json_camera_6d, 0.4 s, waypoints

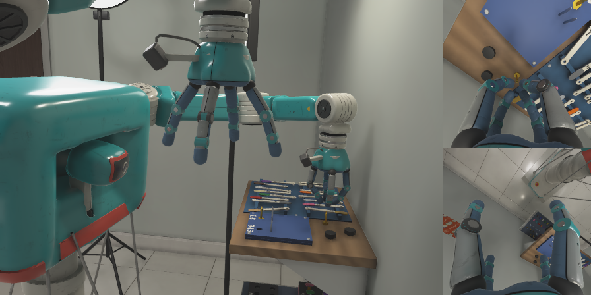R -2 -6 494, -4 98 21, 29 -19 94, 126, tips 0 -73 123, 72 0 123, 0 72 123, -72 0 123. L 247 122 885, -3 98 21, -99 -6 14, 16, tips 0 14 123, 15 0 123, 0 -15 123, -15 0 123. Base. Camera 355, 3 -98 -21
{"right": {"position": [-0.002, -0.006, 0.494], "rotation": [-0.956, -0.095, 0.279, 0.292, -0.192, 0.937], "gripper": 0.126, "thumb": [0.000, -0.073, 0.123], "index": [0.072, 0.000, 0.123], "middle": [0.000, 0.072, 0.123], "ring": [-0.072, 0.000, 0.123]}, "left": {"position": [0.247, 0.122, 0.885], "rotation": [-0.151, 0.208, -0.966, -0.988, -0.058, 0.142], "gripper": 0.016, "thumb": [0.000, 0.014, 0.123], "index": [0.015, 0.000, 0.123], "middle": [0.000, -0.015, 0.123], "ring": [-0.015, 0.000, 0.123]}, "base": [0.000, 0.000, 0.000]}

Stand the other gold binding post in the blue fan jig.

{"right": {"position": [-0.003, -0.006, 0.494], "rotation": [-0.956, -0.095, 0.278, 0.292, -0.192, 0.937], "gripper": 0.126, "thumb": [0.000, -0.073, 0.123], "index": [0.072, 0.000, 0.123], "middle": [0.000, 0.072, 0.123], "ring": [-0.072, 0.000, 0.123]}, "left": {"position": [0.246, 0.150, 0.890], "rotation": [-0.068, 0.207, -0.976, -0.997, -0.036, 0.062], "gripper": 0.015, "thumb": [0.000, 0.014, 0.123], "index": [0.015, 0.000, 0.123], "middle": [0.000, -0.014, 0.123], "ring": [-0.015, 0.000, 0.123]}, "base": [0.000, 0.000, 0.000]}
